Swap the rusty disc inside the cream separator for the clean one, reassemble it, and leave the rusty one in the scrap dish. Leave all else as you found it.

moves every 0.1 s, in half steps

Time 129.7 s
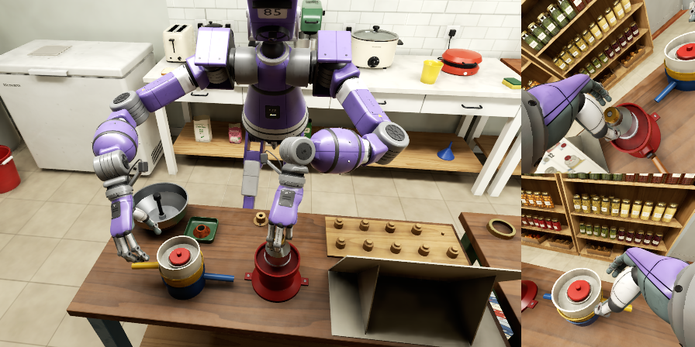C539 R428667386549587494484503401071t515504625i521590626m504590625r487590622e395623487 L511660386500600500527500596058t514489624i524417625m506417625r490460566e587625439

Lt501496500i500506500m500506500
Lt501490500i500511500m500511500
Lt500488500i500512500m500512500
Lt500489500i500512500m500512500
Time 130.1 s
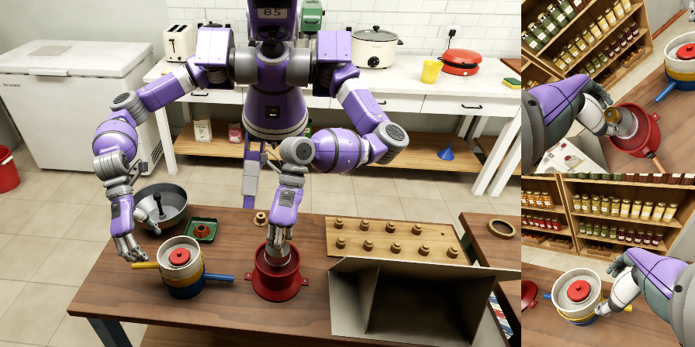C539 R428667386549587494484503401071t515504625i521590626m504590625r487590622e395623487 L511660386500600500527500596037t515480624i524428626m506428625r490460566e586625439

Lt500490500i500513500m500512500
Lt500490500i500511500m500511500
Lt500502500i500506500m500506500
Lt501494498i499504498m500503498
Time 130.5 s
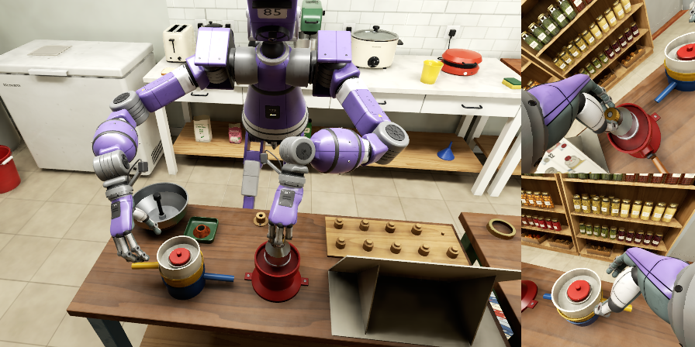C539 R428667386549587494484503401071t515504625i521590626m504590625r487590622e395623487 L511660386500600500527500596026t515477625i525436626m506436627r490460566e586625439

Lt502482495i498508497m500507496r500500498
L500502502t503472491i498512495m499511494r500500497
Lt503471490i498514495m499513494
Lt504471490i497516495m499514494r500500497
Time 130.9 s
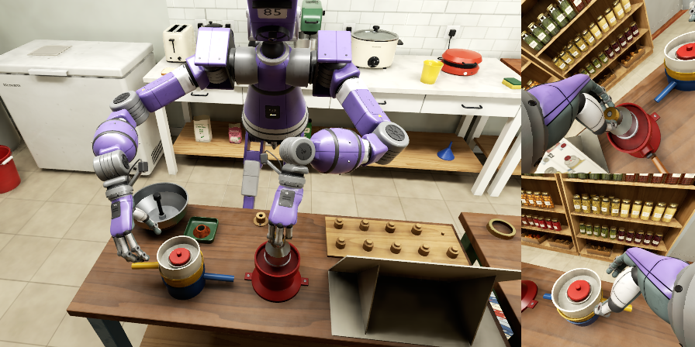C539 R428667386549587494484503401071t515504625i521590626m504590625r487590622e395623487 L511661386500600500527500596023t514474624i524436625m506437625r490460563e586625439

Lr500500497
hold
Lr500500497
L500500500500512500500
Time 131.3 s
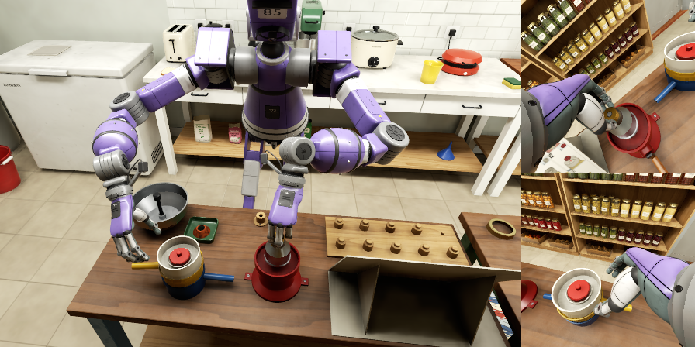C539 R428667386549587494484503401071t515504625i521590626m504590625r487590622e395623487 L510661386500600500529500596022t514474624i523436626m505437625r490460559e586625439

L500500500500532500500
L500500500500546500500r500499498
L500500500500552500500
L498500502500554500500t499472490i498517494m501511495
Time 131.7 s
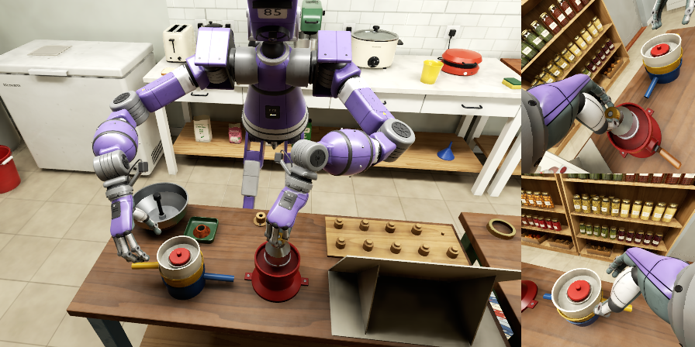C539 R428667386549587494484503401071t515504625i521590626m504590625r487590622e395623487 L511661386500600500559500581022t519474624i523435626m505439625r490459557e591624440

L498500502500552500500r500499499e512484499
L500500500500496500500e498500500
Lt496472490r500499499
hold
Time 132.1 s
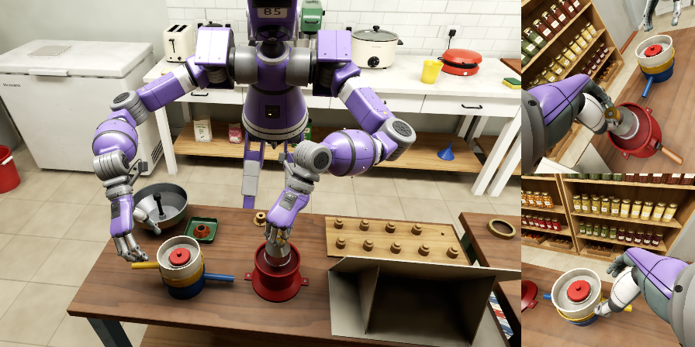C539 R428667387549587494484503401071t515504625i521590626m504590625r487590622e395623487 L511661386500600500561500579022t517474624i523436626m506438625r490458556e591624441

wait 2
Lt498476492i499515495m500510496r500499500
Lt499490497i500506498m500504498
Lt500501500i499500500m500499500r500501500
Lt500501500i499499500r500501500
Lt500501500i499498500m500498500
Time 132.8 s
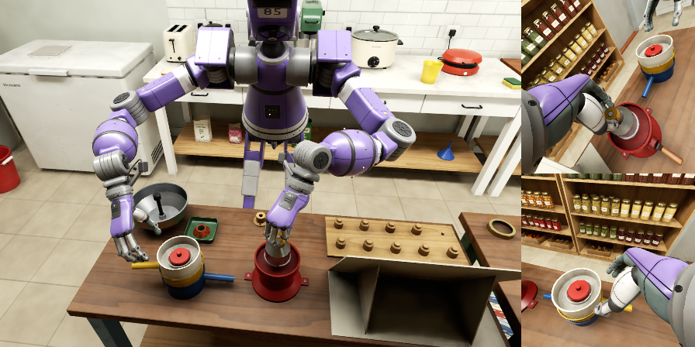C539 R428667386549587494484503401071t515504625i521590626m504590625r487590622e395623487 L511661386500600500561500579027t517476624i523434626m506436625r490458556e591624441

Lt500501500i500498500m500498500
Lt500504500i500495500m500495500r500500501
Lt499509500i500490500m500488500r500501505
Lt499512500i500487499m500484500
Lt499515500i500484499m500482500r500501506
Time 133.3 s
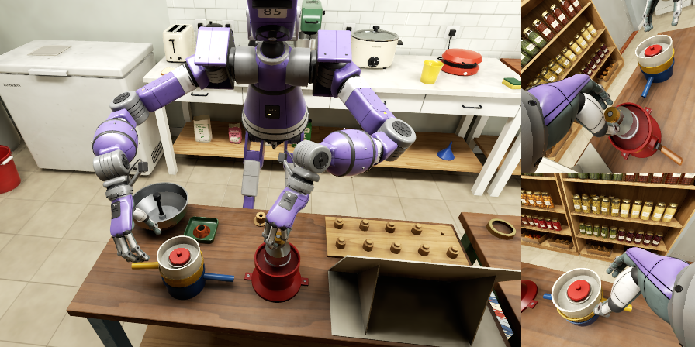C539 R428667386549587494484503401071t515504625i521590626m504590625r487590622e395623487 L511661386500600500561500579045t516484624i523424626m506425625r490459560e591624441

Lt499513500i500486500m500486500r500501505
Lt499508500m500491500r500501504
Lr500500503
hold
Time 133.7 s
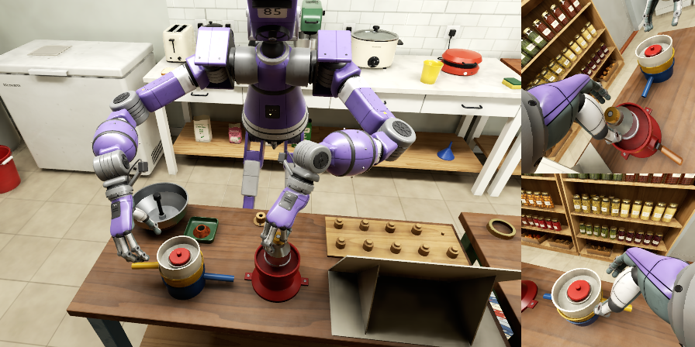C539 R428667386549587494484503401071t515504625i521590626m504590625r487590622e395623487 L511661386500600500561500579071t515496624i523410626m506410625r490460566e591624441

Lr500500501
hold
L500498500
L496484500500498502500
L490468499502496504500
L468466498504488508500
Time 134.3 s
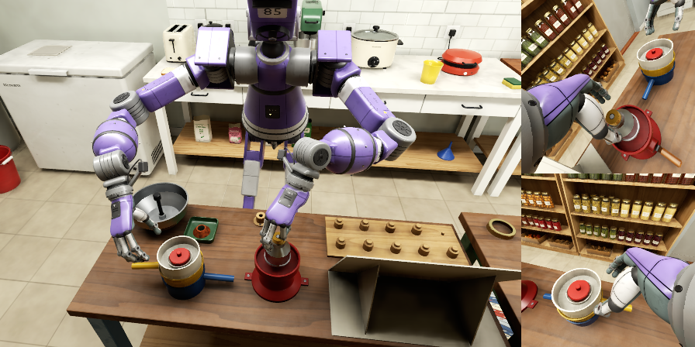C539 R428667386549587494484503401071t515504625i521590626m504590625r487590622e395623487 L510657386499600500560501580071t515496624i523410626m506410625r490460566e591623440

L446476497507480514500
L434484496507476518500
L432486494507474520500
L432494494509472521500
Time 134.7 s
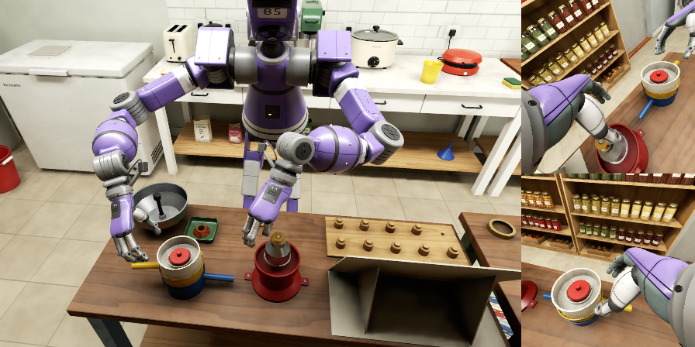C539 R428667386549587494484503401071t515504625i521590626m504590625r487590622e395623487 L496653385486599505545502589071t515496624i523410626m506410625r490460566e580624436

L434506496509474519500
L438520496507474520500e454520497
L438532496507474522500
L440538498507474520500
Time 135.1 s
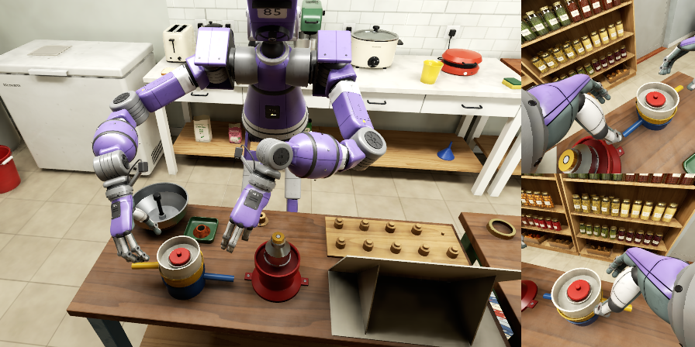C539 R428667386549587494484503401071t515504625i521590626m504590625r487590622e395623487 L483655384472596507528502596071t515496624i523410626m506410625r490460566e569629436

L438540498509474519500
L442540498507474520500
L446538497507476520500
L456530497505480514500
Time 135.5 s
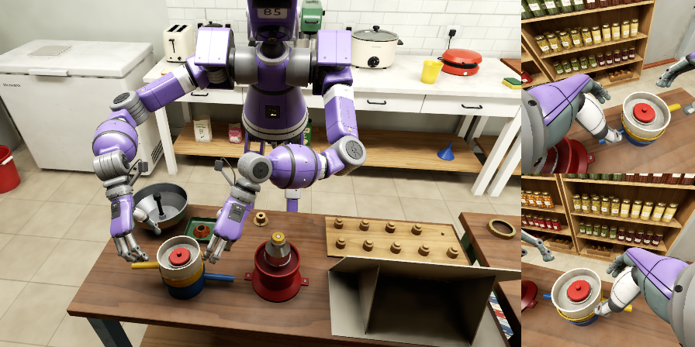C539 R428667386549587494484503401071t515504625i521590626m504590625r487590622e395623487 L468665383454589506507497600071t515496624i523410626m506410625r490460566e558636439

L470520498503486510500
L484510501502492506500
L496502500
hold
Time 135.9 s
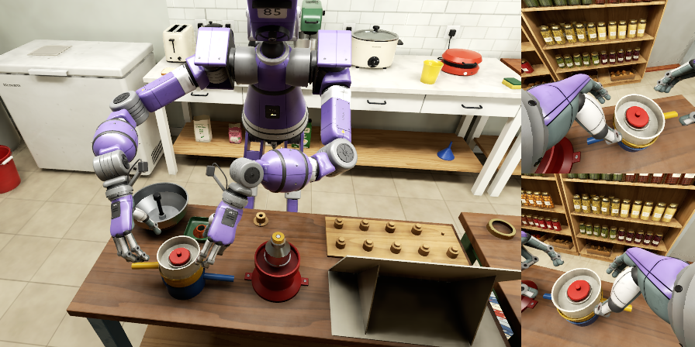C539 R428667386549587494484503401071t515504625i521590626m504590625r487590622e395623487 L463667383450587504500495600071t515496624i523410626m506410625r490460566e554639440

L500500500
R500502500 L500502500
R500518500 L500518500
R500538500 L500538500e502510506
R500558500 L500560500e501516510
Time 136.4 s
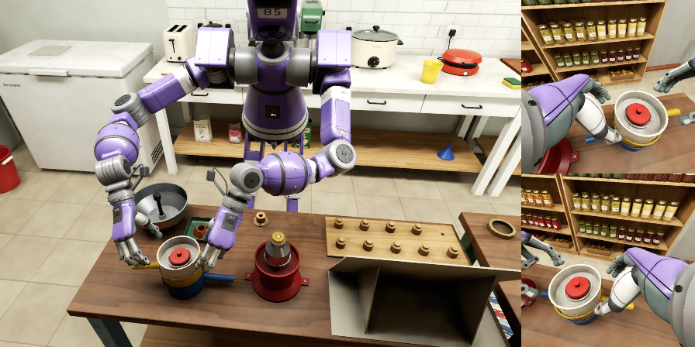C539 R428673386549587494484503401071t515504625i521590626m504590625r487590622e395625487 L463673383450587504500496600071t515496624i523410626m506410625r490460566e554640441

R500574500 L500576498
R502574500 L498574500
R504566500 L496566500
R506556500 L492556500
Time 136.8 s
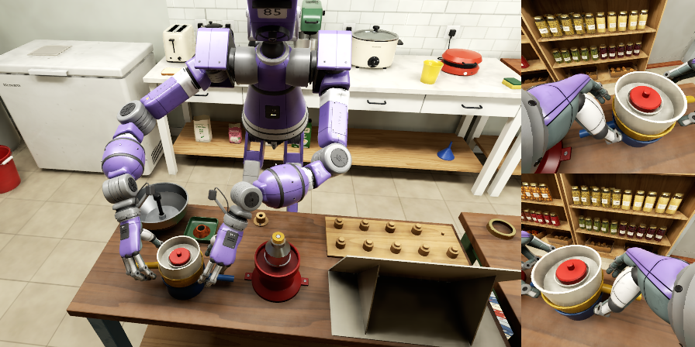C539 R428686386550587495484503401071t515504625i521590626m504590625r487590622e399631486 L463687383450587504500495600071t515496624i523410626m506410625r490460566e552645444

R508554500 L492552502
R512540497 L490538501
R516526499 L484526501
R518512499 L480512501
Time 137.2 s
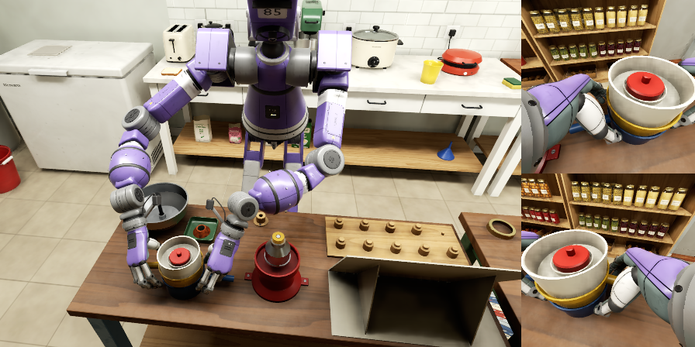C539 R431695386550587494484503401071t515504625i521590626m504590625r487590622e402635485 L460696383450587504501495600071t515496624i523410626m506410625r490460566e548647447

R518502499 L482502503
R512486497 L488484501
R506466498 L494466500i501500499e505488488
R504438500i500499500 L498438500i501498499e515480481
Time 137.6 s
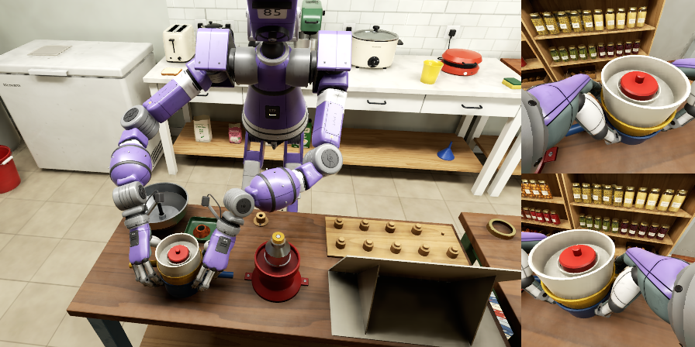C539 R433691386549587494484503401072t514504625i521591625m504590625r487590622e401635485 L458691383451587504500495600072t513497624i523409625m506410625r490460566e546646446

R506418502t501500500i501500500 L502418502t502495500i501500500m500502500r500500499e519476479
R512406501t501504500i500498500m500499500r500495500e478458501 L510404501t502493501i500501501m500503500r500500497e523472477
R524402501t501506500i500497500m500498500e482458499 L522398501i500503501m500504500e531470476
R536404502i500496500 L534400500t502495500r500500497e537470478
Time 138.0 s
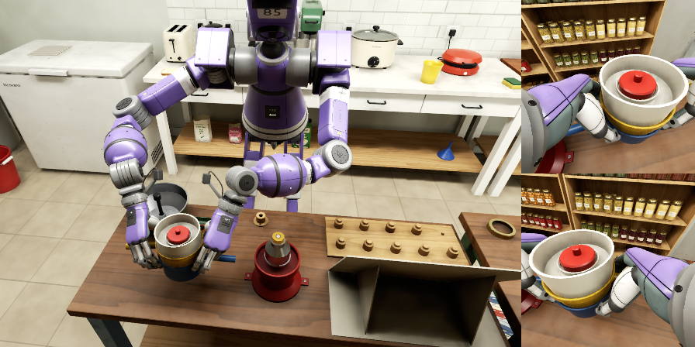C539 R437670386549587494484503401069t514506624i520592625m504589625r487586622e397626485 L461671383450587504500496600069t513494625i523408626m506413625r490460563e551640441

R546406501t501503500m500498500r500498500 L544402501r500500497e545470479
R554410501t501501500 L552408503e549470481
R560414502i501497500 L558412502t502497500m500499500r500499498e551468483
R572426502t501501500 L572424502t502498501i500502500
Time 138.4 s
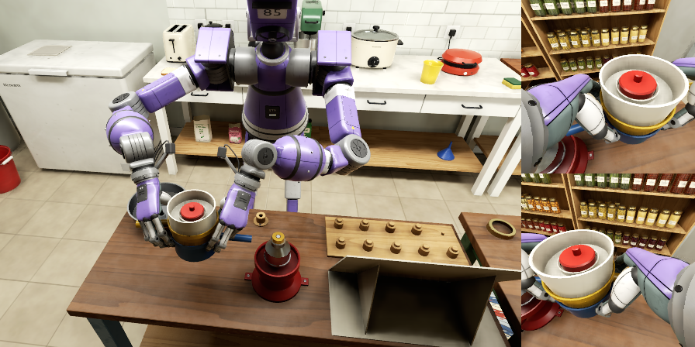C539 R449651386549587494484503401069t514505624i520591625m504587625r487585622e397621482 L473652384450587504500496600068t513494624i523408626m506414625r490459561e561634437

R586446503t501501500m500501500 L584442503r500499500
R598468502 L594464502t502499500m500499500r500500501
R604486502t501500500 L602484502r500500502
R604498504 L604496504t502496500i500503500m500501500e592496527
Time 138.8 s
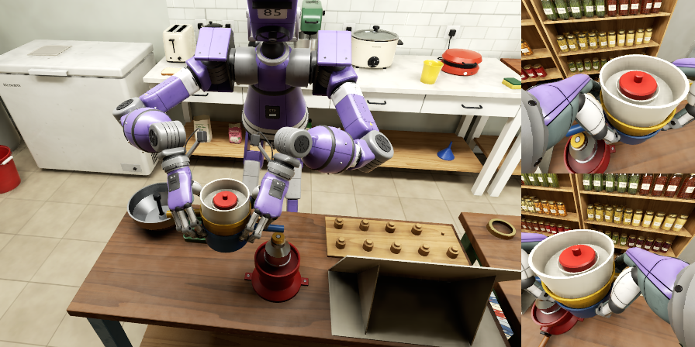C539 R470645387549587494484503401070t513505624i521591625m504588625r487585622e403622473 L494646384450587504500496600070t513495624i523408626m506413625r490459562e578632439

R608500503i500498501 L606498504i501502500m500501500
R606500504e551510451 L604498504
R604502504 L604500504t502497500
R586522503i501498500 L586518503t503498500i500502500
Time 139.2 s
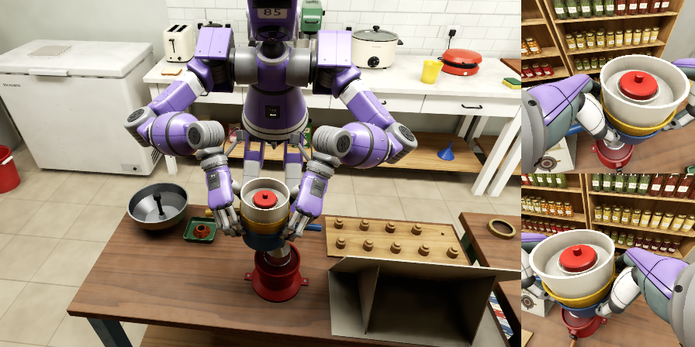C539 R492646387549587494484502401070t514505624i520591625m504588625r487585622e414624462 L516646385450587504500496600069t513494624i524409625m506414625r490459562e597631447

R564546500 L562544500m500499500
R534568498 L532566498r500501501
R510576497 L510574497
R500570498 L500568498
